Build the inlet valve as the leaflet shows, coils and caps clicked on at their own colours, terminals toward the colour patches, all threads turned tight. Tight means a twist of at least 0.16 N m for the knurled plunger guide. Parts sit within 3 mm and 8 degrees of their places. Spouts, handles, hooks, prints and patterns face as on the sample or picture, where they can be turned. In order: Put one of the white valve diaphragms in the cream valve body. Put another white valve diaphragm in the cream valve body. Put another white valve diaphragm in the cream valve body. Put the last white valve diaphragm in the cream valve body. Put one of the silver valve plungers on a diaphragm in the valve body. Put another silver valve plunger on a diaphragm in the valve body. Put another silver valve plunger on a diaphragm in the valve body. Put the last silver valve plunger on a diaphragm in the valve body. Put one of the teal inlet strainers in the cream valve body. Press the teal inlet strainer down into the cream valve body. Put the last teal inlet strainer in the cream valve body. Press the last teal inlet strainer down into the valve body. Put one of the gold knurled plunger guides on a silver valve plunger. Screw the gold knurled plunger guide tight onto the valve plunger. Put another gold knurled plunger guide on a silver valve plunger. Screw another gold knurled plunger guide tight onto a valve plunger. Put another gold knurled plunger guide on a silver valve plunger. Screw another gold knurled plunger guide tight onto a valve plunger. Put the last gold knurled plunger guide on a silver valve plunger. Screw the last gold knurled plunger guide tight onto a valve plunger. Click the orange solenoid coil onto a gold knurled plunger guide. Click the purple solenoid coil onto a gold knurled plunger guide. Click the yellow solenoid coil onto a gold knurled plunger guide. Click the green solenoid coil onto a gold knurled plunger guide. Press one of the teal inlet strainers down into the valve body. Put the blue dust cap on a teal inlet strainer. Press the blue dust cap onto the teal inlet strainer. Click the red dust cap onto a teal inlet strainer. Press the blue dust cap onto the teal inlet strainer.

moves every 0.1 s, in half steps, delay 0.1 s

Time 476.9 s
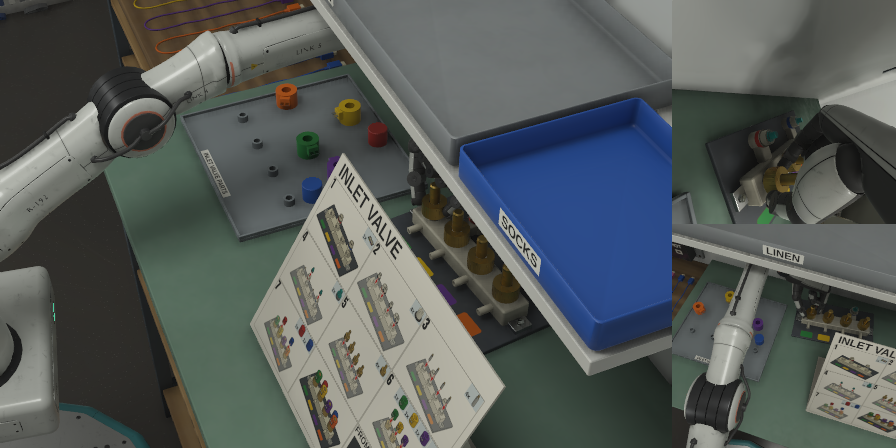C543 R536766552477590463581497442018t520537677i522591678m509564589r486561579l469559572e429716544

R494498498502464500500t500499500i500502500
R494498498502454500500t500498500i500502500
R492498498502446500500t501495500i500506500m500497504r500500504l501498503
R492498500502442498500m500499505r500498505l500498504
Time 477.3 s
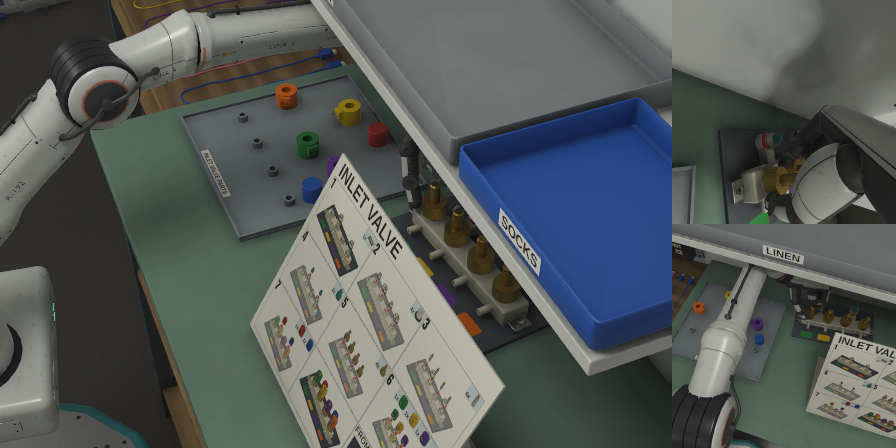C543 R536766552488590458595498468022t520535677i522593678m509564589r486561580l469559573e420700539

R490498500504434498500t501499500i499504500m500497511r500497510l501497508
R488498499504428500500t500502500m500499510l500499505
R488498497504432500500t500502500m500498506r500500505
R490498496504440500500m500500503r500500503l501500502
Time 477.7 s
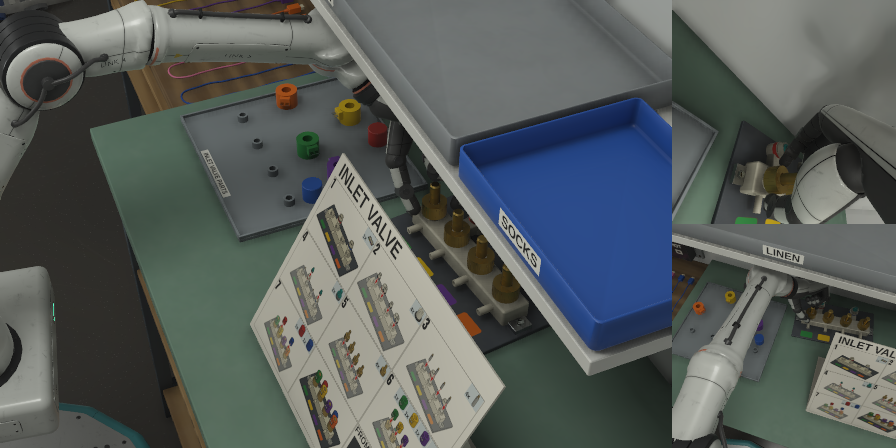C543 R535766552509590457598498517025t521533677i521599678m509560601r486558590l469556580e407684530

R492498496504442500500m500501503r500500503l501500502
R494498494504452500500l501500502
R496498494504462500500m499501503r500499502l500500502
R498498494504466500500m499502504
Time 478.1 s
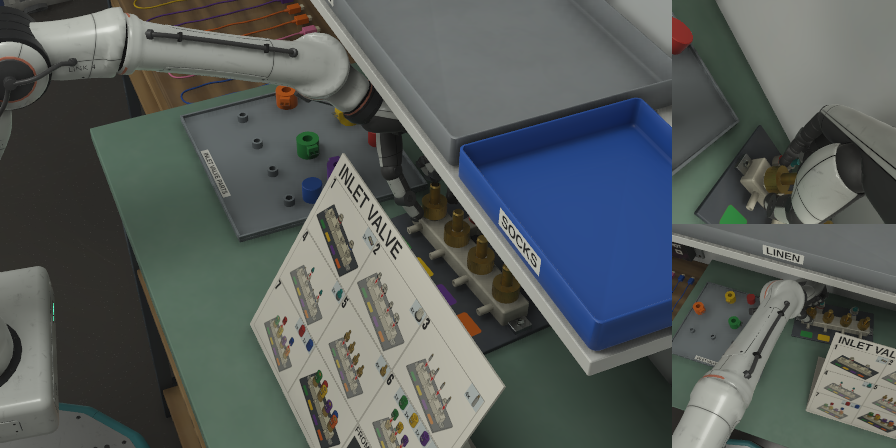C543 R535766552525590464584499554025t521534677i521599678m509561603r486558593l470556583e400678522

R498500494502468502500l500499502
R498500494502468502500l501499501
R498500494502468502500m500501503
R496502494502466500500
